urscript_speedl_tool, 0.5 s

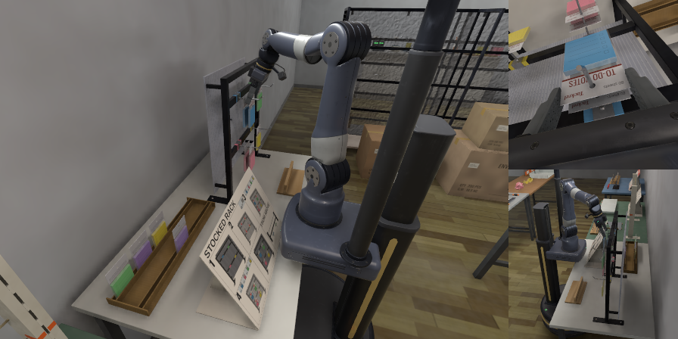R -7 289 1007, -35 93 9, -26 0 -96, 81. Base. Camera 749, 1 53 85, 100 -1 0

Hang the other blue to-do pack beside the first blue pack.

speedl(in_tool([0.001, 0.002, 0.004, 0.00, 0.00, 0.00]), a=5)
rq_move(27)
set_base([0.000, 0.000, 0.000])
